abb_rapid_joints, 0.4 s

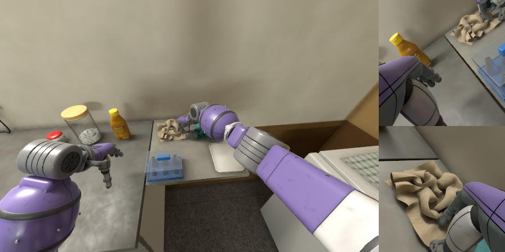R joints 74 5 -60 34 58 -45 -9, 652 -36 917, 0 0 -100, 86 51 0, 15, tips 15 26 124, 15 68 125, 6 44 74, -10 40 66. L joints 20 21 -1 133 18 -101 15, 401 220 1015, 0 -1 -100, -100 0 0, 96, tips 15 12 123, 21 -106 124, 4 -106 125, -13 -107 122. Torso joints 525. Base. Head -6 40. Camera 105 -8 1431, 76 -8 -64, -10 -100 0
T_ROB_R: MoveAbsJ [73.9,5.3,-59.6,34.2,58.3,-45.4,-8.9], vmax, fine, tool0;
T_ROB_R: g_MoveTo 15.4;
T_ROB_R: Set_thumb [15.1,25.6,124.4];
T_ROB_R: Set_index [15.4,68.2,125.4];
T_ROB_R: Set_middle [6.5,43.8,74.0];
T_ROB_R: Set_ring [-9.9,39.8,66.1];
T_ROB_L: MoveAbsJ [19.7,20.9,-1.3,132.6,18.4,-101.5,15.4], vmax, fine, tool0;
T_ROB_L: g_MoveTo 96.0;
T_ROB_L: Set_thumb [15.0,12.0,123.1];
T_ROB_L: Set_index [21.1,-105.7,124.2];
T_ROB_L: Set_middle [4.0,-106.2,125.3];
T_ROB_L: Set_ring [-12.5,-106.9,121.5];
Set_torso [525.3];
Set_base [0.0,0.0,0.0];
Set_head [-5.7,40.1];

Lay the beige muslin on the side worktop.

T_ROB_R: MoveAbsJ [73.9,3.8,-59.1,30.8,59.1,-43.9,-11.3], vmax, fine, tool0;
T_ROB_R: g_MoveTo 15.6;
T_ROB_R: Set_thumb [15.4,25.6,124.3];
T_ROB_R: Set_index [15.4,67.9,125.6];
T_ROB_R: Set_middle [5.7,43.8,73.8];
T_ROB_R: Set_ring [-9.9,40.0,65.4];
T_ROB_L: MoveAbsJ [19.8,20.9,-1.3,132.4,18.4,-101.4,15.4], vmax, fine, tool0;
Set_base [-0.1,0.1,0.0];
Set_head [-5.8,40.3];
